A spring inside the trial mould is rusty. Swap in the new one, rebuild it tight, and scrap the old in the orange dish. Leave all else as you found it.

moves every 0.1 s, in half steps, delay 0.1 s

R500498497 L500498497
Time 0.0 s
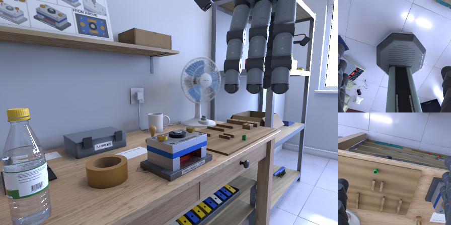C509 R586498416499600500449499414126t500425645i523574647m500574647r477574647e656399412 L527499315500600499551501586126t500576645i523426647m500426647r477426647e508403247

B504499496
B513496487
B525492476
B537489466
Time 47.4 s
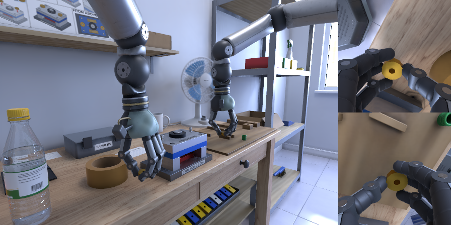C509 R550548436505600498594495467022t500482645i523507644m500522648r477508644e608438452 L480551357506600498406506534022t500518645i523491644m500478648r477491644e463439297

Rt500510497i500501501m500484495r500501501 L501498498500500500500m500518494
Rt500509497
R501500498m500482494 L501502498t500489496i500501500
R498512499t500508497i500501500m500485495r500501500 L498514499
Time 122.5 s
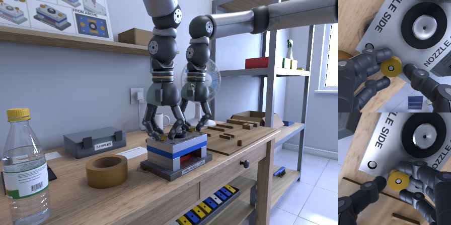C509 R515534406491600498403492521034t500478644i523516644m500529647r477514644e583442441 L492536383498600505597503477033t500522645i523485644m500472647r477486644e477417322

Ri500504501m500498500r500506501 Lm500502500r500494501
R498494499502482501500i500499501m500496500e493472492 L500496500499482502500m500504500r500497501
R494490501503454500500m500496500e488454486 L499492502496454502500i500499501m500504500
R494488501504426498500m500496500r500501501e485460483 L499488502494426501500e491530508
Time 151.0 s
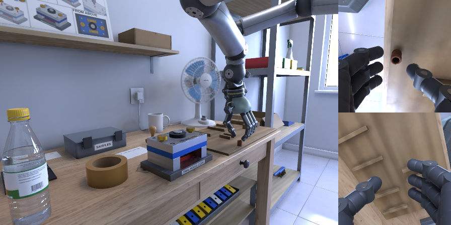C509 R570520476499600500542500409036t500473645i523526646m500526647r477526646e637424453 L564551428514599505430506571032t500526645i523476647m500476647r477476647e516450367

L498524496t500491500i500509500m500509500r500509500
L501514496t500489500i500506500m500511500r500511500
Lt500494500i500506500m500506500r500506500
Lt500494500i500506500m500505500r500506500
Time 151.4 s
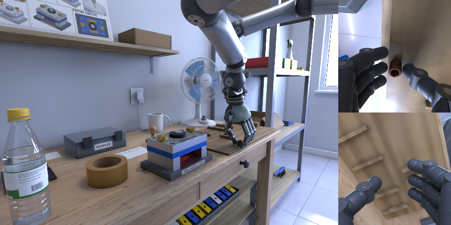C509 R570520476499600500542500409036t500473645i523526646m500526647r477526646e637424453 L564557428514599505430506572017t500519645i523484647m500484647r477484647e517454367

Lt500497498i500502499m500503498r500501499
Lt500494497i500502498m500505497r500502498
Lt500492496i500502498m500506497r500502498
Lt500493497
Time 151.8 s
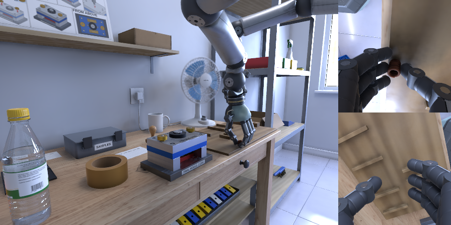C509 R570520476499600500542500409036t500473645i523526646m500526647r477526646e637424453 L564557428514599506430506572013t500516645i523488646m500485647r477488646e517454367

Li500502500m500508498r500502500
L500494497
L500476497i500501500m500509497
L500450497
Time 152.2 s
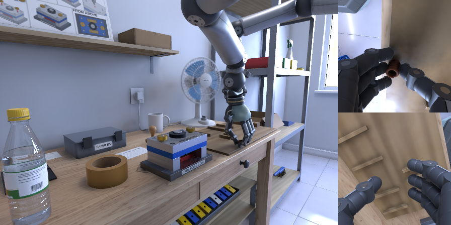C509 R570520476499600500542500409036t500473645i523526646m500526647r477526646e637424453 L564557428514599506430506572013t500514644i523490645m500484647r477490645e517454367

L494418495e489446494
L483394489e477432487
L458392480e455432473
L432408467e439442461
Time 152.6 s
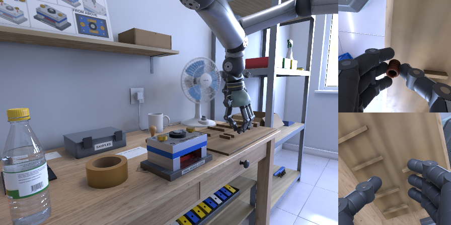C509 R570520476499600500542500409036t500473645i523526646m500526647r477526646e637423453 L562540428514599506430505571012t500514644i523490645m500484647r477491645e513443365

L408438459e430456450
L390464453499498502500
L384486450499498504500
L385494449
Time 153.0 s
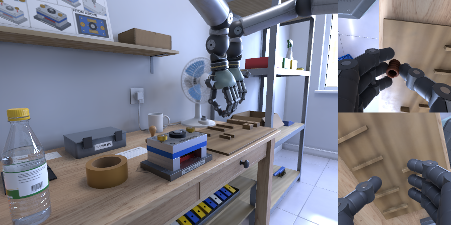C509 R570520476499600500542500409036t500473645i523526646m500526647r477526646e637424453 L543526419513599506430505571012t500514644i523490645m500484647r477491645e497433354

L385496449500498503500
L382496449501498506500
L381496448
L381496448499498504500e457488434
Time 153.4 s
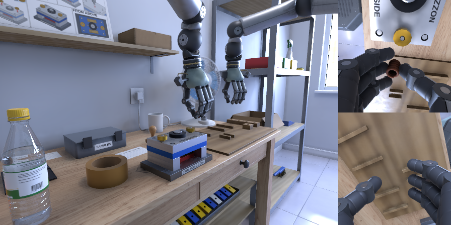C509 R570520476499600500542500409036t500473645i523526646m500526647r477526646e637424453 L517525409510599506429503570012t500514644i523490645m500484647r477491645e482431338

L385496449499498504500e465488437
L384496450502498504500e470492441
L384496450502498504500
L382496449501500506500t500495499i500501500m500510497
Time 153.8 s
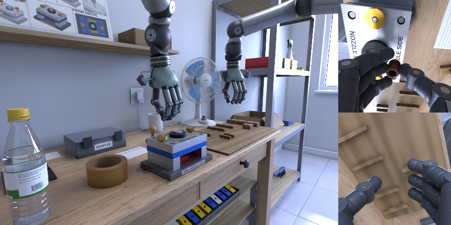C509 R570520476499600500542500409036t500473645i523526646m500526647r477526646e637424453 L491525398508599507428501569012t500514644i523490645m500484647r477491645e473428323

L382496449499500504500
L385496449499498504500
L384496448501498506500
L384496450501498506500t500493498i500501500r500501500e494496475
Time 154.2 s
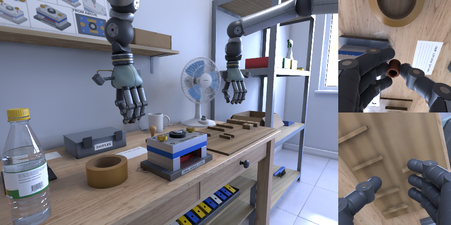C509 R570520476499600500542500409036t500473645i523526646m500526647r477526646e637424453 L464524387505600507427499569012t500515645i523491645m500485647r477491645e469428311

L382496449
L382494449500498503500
L385496446499498504500m500511496r500501500
L387498443e497522508
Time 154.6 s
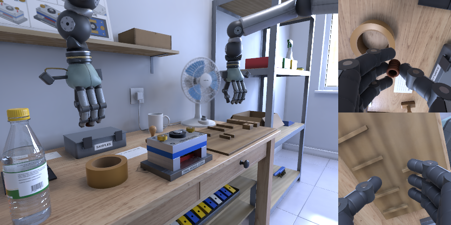C509 R570520476499600500542500409036t500473645i523526646m500526647r477526646e637424453 L438523376503600507427497568012t500514645i523492645m500485648r477492645e467428306

L391500438e497528510
L393500429
L402500421
L413502413e497542520
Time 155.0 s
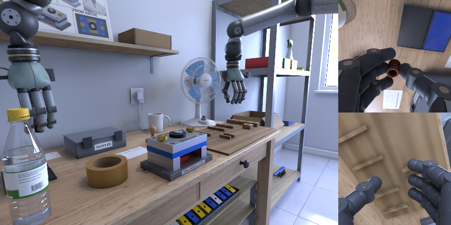C509 R570520476500600500542500409036t500473645i523526646m500526647r477526646e637424453 L413523363502600507426497568012t500514645i523492645m500485648r477492645e466432308

L433506397
L450512385
L463528391500500503500
L477548406e489542461
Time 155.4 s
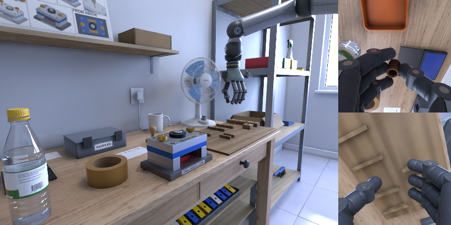C509 R570520476500600500542500409036t500473645i523526646m500526647r477526646e637424453 L397525341502600507426497568012t500514645i523492645m500485648r477492645e465438305

L488562440e491552485
L496564472e499546502
L503550492e499538512
L504532498e500528513
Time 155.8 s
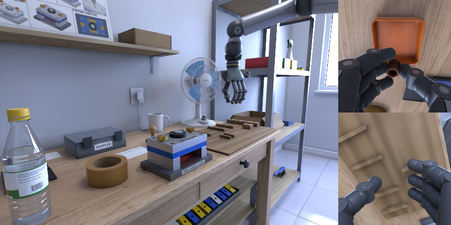C509 R570520475500600500542500409036t500473645i523526646m500526647r477526646e637424453 L393538327501600507427496568012t500514645i523492645m500485648r477492645e463447298

L506516499e500516510
L504502498e500508510
Le503504510
hold
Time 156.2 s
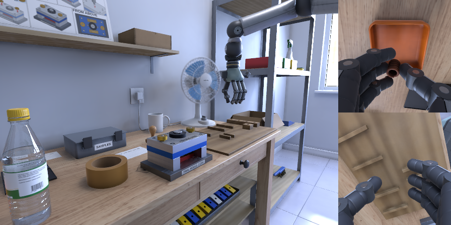C509 R570520475500600500542500409036t500473645i523526646m500526647r477526646e637424453 L393543327501600507427496568012t500514645i523492645m500485648r477492645e463450299

hold
hold
L506498499
L509496502
hold
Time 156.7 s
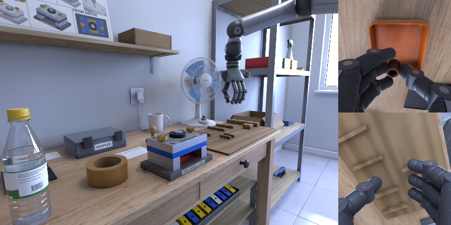C509 R570520475500600500542500409036t500473645i523526646m500526647r477526646e637424453 L393543327501600507427496568012t500514645i523492645m500485648r477492645e463450299

Li500501500m500512496
hold
hold
L494514501501496498500
L486528502501492498500
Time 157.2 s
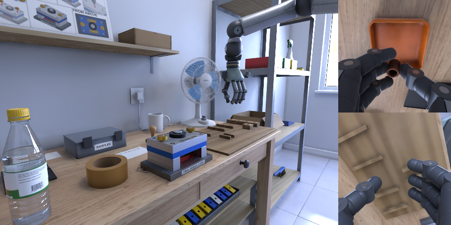C509 R570520475500600500542500409036t500473645i523526646m500526647r477526646e637424453 L393543328501600507426496567012t500515645i523493645m500485648r477492645e463449298

L489542504500492500500
L496548502500492500500
L501542498500494500500
L505530496t500495499m500509497
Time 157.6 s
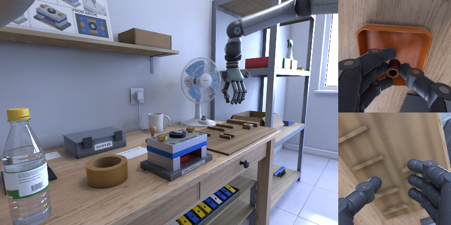C509 R570520476500600500542500409036t500473645i523526646m500526647r477526646e637424453 L390553329502600507422497563012t500515645i523493645m500485648r477492645e466461308

L504522498t500498500m500503499
L504518498t500500499m500499500
Lt500500499i500499500r500499500
L504500498t500501500i500498500m500499500r500498500
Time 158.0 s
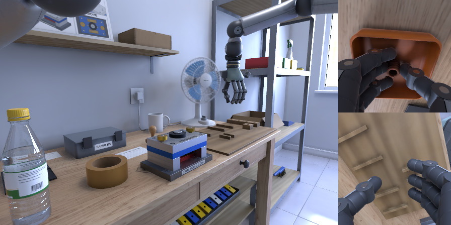C509 R570520475500600500542500409036t500473645i523526646m500526647r477526646e637424453 L390558329502600507422497562014t500516645i523493645m500483648r477492645e467466309

hold
L504494498t500504500i500496500m500497500r500496500
L504474498t500507499i500490500m500495499r500491500
L506452499t500508499i500488501m500494499r500488501
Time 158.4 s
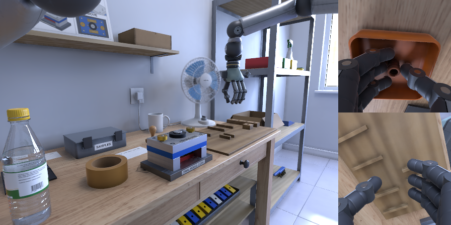C509 R570520475500600500542500409036t500473645i523526646m500526647r477526646e637424453 L390557328501600507422497562018t500518645i523490645m500482648r477489645e467466309

L507428498t500506500i500490501m500496499
L507412498t500503500i500494501r500494501
L505410496e497452500
L507424498e499464507
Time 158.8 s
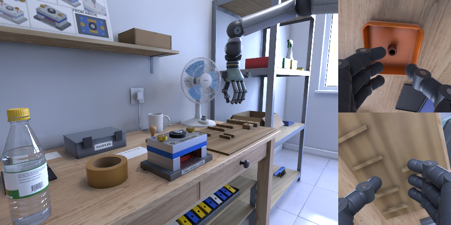C509 R570520475500600500542500409036t500473645i523526646m500526647r477526646e637424453 L390541329501600508422496562029t500524645i523479646m500477647r477479646e464455306

L507444501i500499500m500501500e501472506
L506464499
L505482496
hold
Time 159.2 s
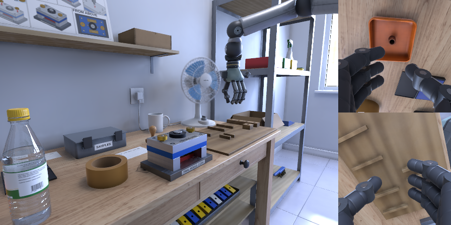C509 R570520476500600500542500409036t500473645i523526646m500526647r477526646e637424453 L390530329501600507422496562029t500524645i523478646m500478647r477478646e464448306

hold
hold
hold
hold
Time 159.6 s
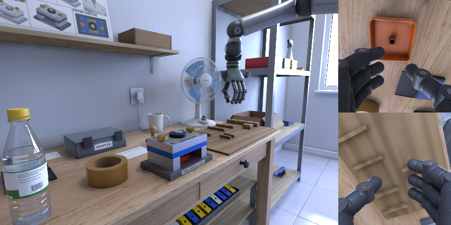C509 R570520475500600500542500409036t500473645i523526646m500526647r477526646e637424453 L390530328501600507422496562028t500524645i523478646m500478647r477478646e464447306

hold
hold
hold
hold
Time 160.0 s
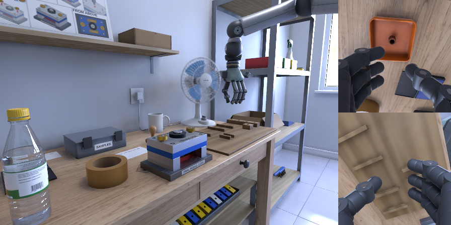C509 R570520475500600500542500409036t500473645i523526646m500526647r477526646e637424453 L390530329501600507422496562028t500524645i523478646m500478647r477478646e464447306

done
